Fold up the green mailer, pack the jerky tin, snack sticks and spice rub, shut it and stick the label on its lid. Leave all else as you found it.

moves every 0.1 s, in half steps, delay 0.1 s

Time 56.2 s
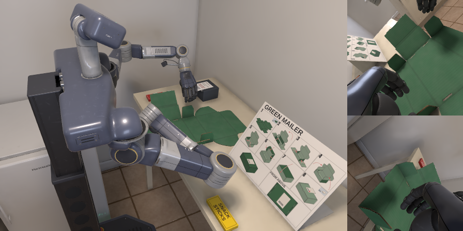C536 R486690474540590515459503591037t515520624i521571625m504573625r487574622l472574609e536661397 L517688548505600502475499597036t515478624i521427625m504425625r488427621l472423609e435634569

Rt500509499i500496500m500496500 Lt502475493i500514497m500507498
Rt500497501i500502501m500499501 Lt500494499i500504499m500502500
Lt499508502i500495501m500499501
hold
L497496497t499510502
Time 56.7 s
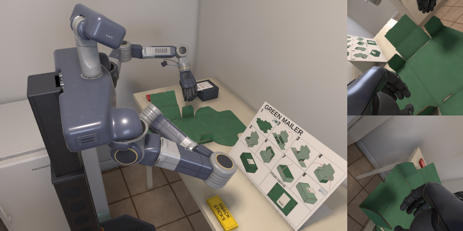C536 R486690474540590515459504591031t515524624i521570626m504571626r487572622l472574609e536661396 L517688548505600502475499597020t516468622i521434624m504431625r488428621l472426609e435634569

hold
hold
R499502498 L499502498
R506520500 L499522498
R513538502 L499542496
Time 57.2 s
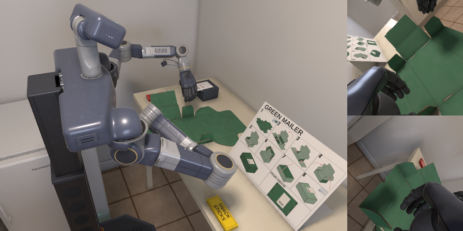C536 R486690474540590515459504591033t515523624i521571626m504571626r487572622l472574609e536661396 L516688548505600502474499597034t515478625i521429626m504429626r488428621l472426609e434634569

R520546503 L501552496e508526498
R520548503500498500500 L501552496e508526498
R520548503 L499550496e508526498
R516544504 L499546498e508522498
R509526502 L498528499
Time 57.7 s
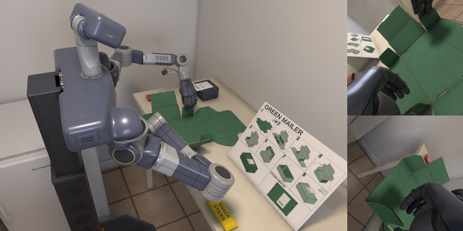C536 R491702475540590514458504591033t515523624i521571626m504571626r487572622l472574609e533666387 L517701547505600502475499597034t515478625i521429626m504429626r488428621l472426609e435640569

L499508498
hold
Rt500505500i500494500m500495500r500495500l500496500 Lt500494500i500506500m500505500r500504500l500504500
Ri500493500m500494500r500494500l500495500 Lr500505500
Rt500505500i500493500r500494500 Lt500494500i500507500m500506500l500505500
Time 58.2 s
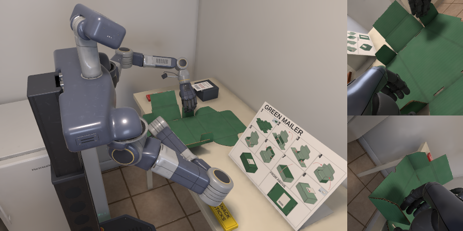C536 R493706475540590515458504591029t515525625i521568626m504569626r487570622l472572609e532668385 L517705547505600502474499597029t515475625i521431626m504431626r488430621l472428609e436642569

Rt500505500i500493500m500494500r500494500l500495500 Lt500495500i500507500m500506500r500505500l500505500
Rt500504500i500493500m500494500r500494500l500495500 Lt500495500i500507500m500506500r500505500l500505500
Rt500504500i500493500m500494500r500494500l500495500 Li500507500m500506500r500505500l500506500
Rt500504500i500493500m500494500r500494500l500494500 Lt500495500i500507500m500506500r500505500l500506500
Rt500505500i500493500m500494500r500494500l500494500 Lt500495500i500507500m500506500r500505500l500506500
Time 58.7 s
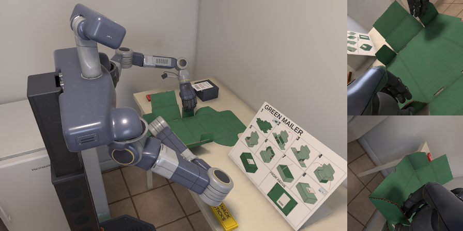C536 R493706476540590515458504591013t515531625i521557626m504560626r487561622l472564609e532667385 L517705547505600502474499597012t515468625i521442626m504440626r488437622l472436610e436642569

Rt500505500i500494499m500494499r500494500l500494500 Lt500495500i500507500m500506500r500505500l500506500
Rt499505500m500494500r500494500l500494500 Lt500495499m500506499r500505500l501506500
R501500498m500495500r500495499l500494500 L499498498t500495500m500505500r500505500l501506500
R511498503t501515494i499490496m500497498r500493499l500491500 L511498501t501491497i500507497m500502498r500510500l500509500
R523498508t504529486i498481492m500495495 L523498506t503476490i499514494m500504497
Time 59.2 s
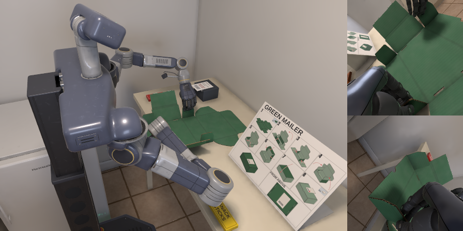C536 R493706476540590515458504591001t515536625i521553626m504551626r487552622l472555610e532667385 L517705547505600502474499597000t515464625i521448626m504449626r488445622l473445610e436642569

R529498508t506538478i497475488m501492494 L529498508t505463479i498522489m501508494
R529500506501500502500t505535480i497474487 L527498509t505460477i497522489
R518502505496500509500i497473486m501490495 L511502501504502491500t505460477i497524488m501508496r501506497
R509504504492500517500m500489495 L495504495507502481500t504462478i497526487m500509496
R507504504492500523500 L486504494510502476500e452504507
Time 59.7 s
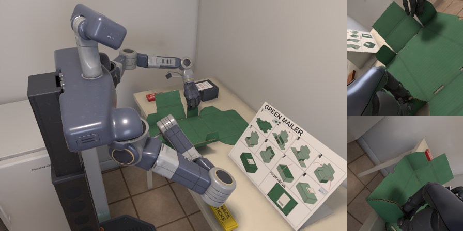C536 R500706478535593513458503591000t516541623i521552626m505552624r487547621l472549609e533664382 L523705549510599503475499597000t516461624i522448626m505449624r488451622l472451610e441644568

R514504506491502526500i497472486 L483504492512504476500
R518504505491504526500 L483506490511504474500
R518504505489504526500 L483508490509502474500
R521506507489502526500e505492503 L481508491511502474500
R521508507489502526500e504496505 L479510491511502474500
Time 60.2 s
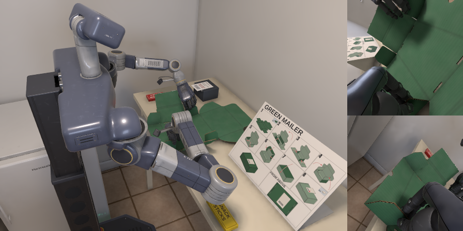C536 R502705480513599505459501591000t516540623i521551626m504551624r487547621l472549609e534661382 L520705548533594512476496597000t515461624i521449626m504450624r488453622l472451610e426646569

R523508506489504526500e500504506 L476510490511504474500
R523510506489504526500e498510509 L478512490511504474500
R521512507492502523500 L480514489510502476500
R518512505493502519500 L478514490509500479500e449526483
R518514505492502517500 L481516491509500481500e453524482
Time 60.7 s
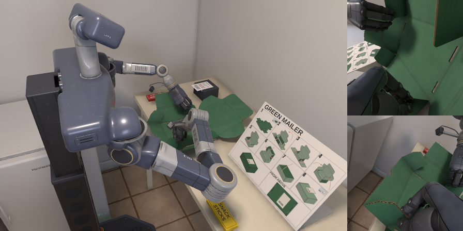C536 R506705482490599498461498592000t516540623i521551626m504552624r487547621l472549609e535661384 L516705546555581520477492597000t515461624i521449626m504450624r488453621l472451610e411653566

R521516507492502515500 L480518489508502483500e455530480
R524522512495504505500 L475522484504502491500e462524482
R528530517498504494500 L469530480e466520483
R530538516502504485500 L469540478497498503500e473516485
R527544513505504480500 L471546479495496505500
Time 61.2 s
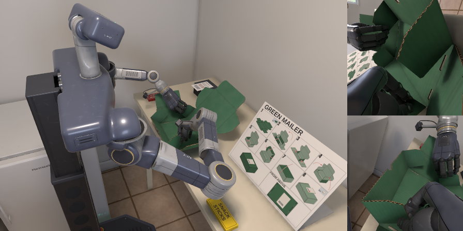C536 R512708485484599495464499593000t515541623i521551626m504553626r487547621l472549609e535663388 L510707542564573524475490596000t515461624i521449626m504451623r488453621l472451610e399658562

R517544510508504477500t506533482m501486491 L477548486493496506500
R512540507508504477500 L485544490491494505500
R507528502504504484500i497475487m499484490 L492532494495494495500
L499520496499494484500
R502510499 L502514499501496487500
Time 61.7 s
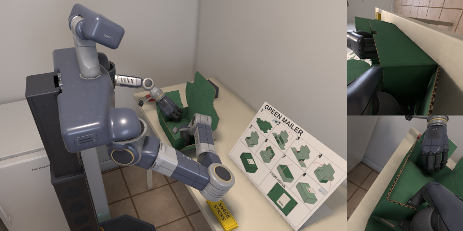C536 R515715488499600500468499595000t513540623i521549625m508554626r487547621l472549609e534665387 L506715539566572524470495595000t514461624i521449626m504450624r488453621l472451610e393663557

Rt510534481 L502512499
hold
hold
hold
R503506497501500496500t508526488i498482492m499487493 L504510499
R503504497t503509497i499494498m499496498 L503510497
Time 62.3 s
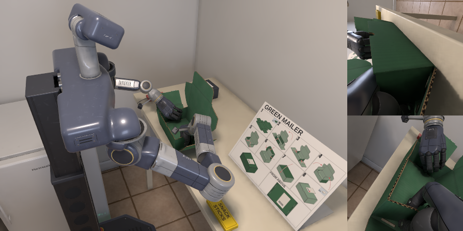C536 R515715488499600500468499595000t513540623i521549625m506554626r487547621l472549609e534665387 L506715539568568526469496595000t515461624i521449626m504450624r488452621l472451610e390667553

R503504497501500496500t500499500i500501500m500501500r500501500l500501500 L503508495
R503502495501500496500t500498500i500502501m500503500r500503500l500503500 L505508495
R505500495501500496500t500498499i500506501m500504500r500504500l500504500 L504508493
R503492495501500496500t500501500i500501500m500501500r500501500l500501500 L502508493499500502500e506496507
R498466494505500496500t500496500i500506499m500505500r500507500l500506500e505480490 L500508494e505496505
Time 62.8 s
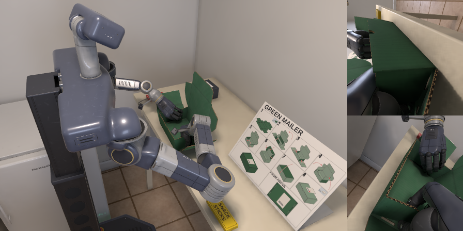C536 R517715487502600501468499595003t513537623i521552626m507556626r487550621l472551609e534664386 L507715538568568526469496595000t515461624i521448626m504450624r488453621l472451610e390667553

R496438495508500498500t501488501i500516501m499510500r500514501l500514500 Le505500503
R497426497510500499500t502488501i500514500
R500426494510500499500t502496501i500505500m498502500r500507500l500507500
R506422484516498499500t501493500i500506499m498506499r500510500l500509500
R510418470523496500500t501492500i500509499m499509499r500510500l500511500e486496444
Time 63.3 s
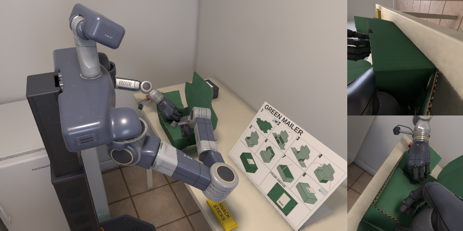C536 R517700487504600509468493595025t514526624i521566626m506566626r487563622l472565609e535659382 L507715538568568526468495595000t515461624i521448626m504450624r488453621l472451610e390666554

R520416453531492499500r500511500e470510423
R528422438535490498500i500505500m500505500l501507500
R537444425537492500500
R544468415539492497500
R547492410532492497500e403576438
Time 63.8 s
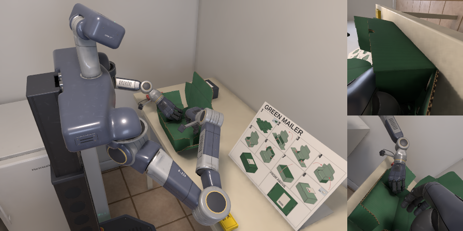C536 R523679474504593537462467586041t515519624i521575625m505575625r487575622l472577610e524665362 L507715538568568526468495595000t515461624i521448626m504450624r488453621l472451610e390666554

R545514410524494497500e411562459
R539532418515496500500e427546471
R532544429e444530481
R523552441e455524488
R515560456e461522495
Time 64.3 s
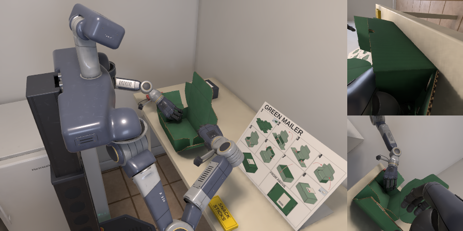C536 R534682452504583555458451576041t515518624i521575626m505574625r487575622l473577610e502681350 L507715538568568526468495595000t515461624i521448626m504450624r488453621l472451610e390666554

R506566477500500500500e468524503
R499566498
R491556521505498503500
R488542537510496505500
R489524528507496504500
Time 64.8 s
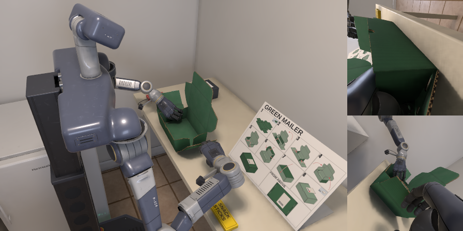C536 R535699448503582557458449575041t515518624i521575626m505574625r487575622l473577610e493689352 L507715538568568526468495595000t515461624i521448626m504450624r488453621l472451610e391666554

hold
hold
R499500498
R499498502502500499500t500496500i500504500m499504500r500504500l500504500
R491490527509498502500t500492500i500508500m499508500r500508500l500507500
R482482553514496504500t500497500i500504500m500504500r500504500l500503500e511512524
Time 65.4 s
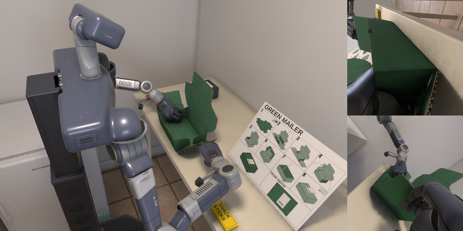C536 R534702452500580560457446572042t515518624i521575626m504575625r487576622l473578610e493691355 L507715538568568526468495595000t515461624i521448626m504450624r488453621l472451610e390666554

R477480565516496506500t500494500i500506500m500507500r500506500l500506499e515514529
R476482567519496507500m500504500e512516534
R476486567516496506500e512514536
R476492567511498503500t500501500i500499500m500501500r500499500l500499500e512512536
R476506567t500501500i500499500e512512534 Lt504463479m501509495
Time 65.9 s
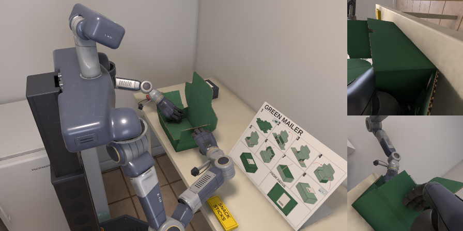C536 R528697470493570571458434562059t515510624i521584626m504583625r487584622l473586609e496695364 L507715538568568526468495595000t515461624i521448626m504450624r488453621l472451610e391666554

R475518565501500496500t500503500i500497500m500498500r500497500l500497500e513510530
R477518559494504487500t500507500e521500521
R480512554487506483500t501514499i500495500m500496500l500499500
R484508538481510478500t499500500i500501500m500499500
R490508522476512476500t500498500i500499500m500497500r500498500l500498500
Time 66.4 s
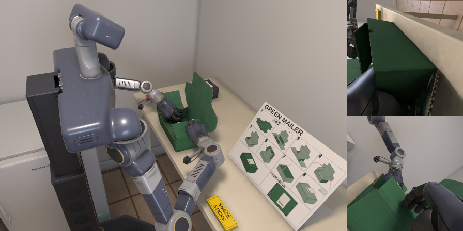C536 R523700486499572569455438564049t515517624i521580625m504582625r487581622l473583609e502695370 L507715538568568526468495595000t515461624i521448626m507450624r488453621l472451610e391666554

R491510513474514474500
R493512510474514476500t500498500
R493514506474514476500
R495520504474516476500i501500500m500497500r500496500l500497500
R497526503474516476500t501508500i500496500m500498500r500494500l500495500
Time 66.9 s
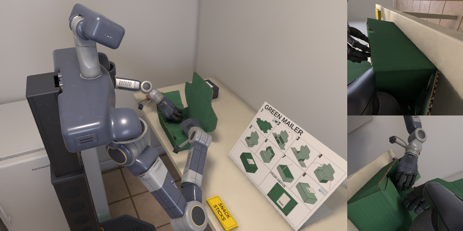C536 R521703490524584549452466581050t515514624i521580625m504579625r487580622l473581609e514686371 L507715538568568526468495595000t515461624i521448626m507450624r488453621l472451610e391666554

R499534502475516478500l500495500
R502542501479516483500i500495500m500499500l500496500
R504546499483512490500t500506499i500495499m500498499r500497500l500497500
R503534497t500507499i500494500m500497500r500497500l500497500
Rt500508499i500494500m500497500
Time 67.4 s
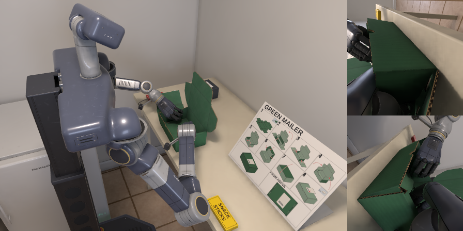C536 R522712490543586527461491592042t515520624i520577625m504576625r487574622l472575609e516688379 L507715538568568526468495595000t515461624i521448626m507450624r488453621l472451610e391666554

R503506495t501508499i500494500m500497500r500498500l500498500
R503504495t502510498i500493499m500497499r500498500l500498500
R503504495502498501500t502511498i500492499m500496499r500497500l500497500
Rt502511498i500491499 Lt505463479m498510494r501505497
R503504495t502512498i500490499m500497500
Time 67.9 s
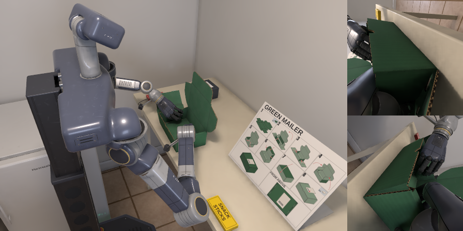C536 R522714489544586526461492592034t515524624i520575625m504572624r487570622l472572609e515688378 L507715538568568526468495595000t515461624i521448626m507450624r488453621l472451610e391666554

R503504497502498501500t502513497i500489498m500496499r500499500l500499500
R503502497t502514497i500489498m500496499r500498500l500498500 Lm503507497
R503502497t503515496i500488497m500495499
R503502497502498501500t503515496i500487497
R503502497t503516496i500487497m500495499r500499500l500499500 Lm501509495
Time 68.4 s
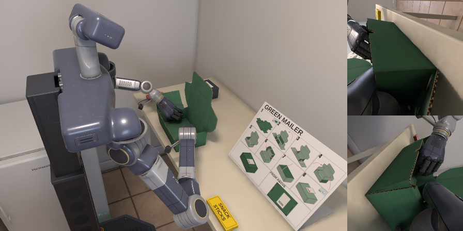C536 R522714489543586528460490591029t514527623i521572625m504570624r487567622l472569609e515688376 L507715538568569526468495595000t515461624i521448626m504450624r488453621l472451610e391666554

R503502495502498501500t503517496i500486497m500495499l500499500
R503502495
R503502497504498501500t503518495i499485496m500494498r500499500l500499500 Lt504463479m499510494
R503502497t503519495i499483496m500492498r500498500l500498500
R505502495502500501500t503520494
